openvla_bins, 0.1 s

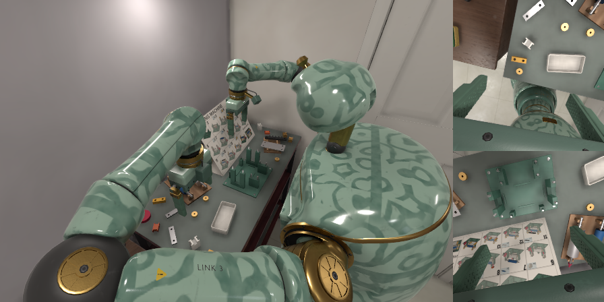R 47 -105 858, 3 79 61, -48 55 -69, 110. L -81 116 562, 3 79 61, 47 -55 69, 110. Base. Camera 1514, -3 -79 -61

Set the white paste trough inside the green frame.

127 125 123 128 131 130 255 128 126 125 128 125 126 255 128 128 128
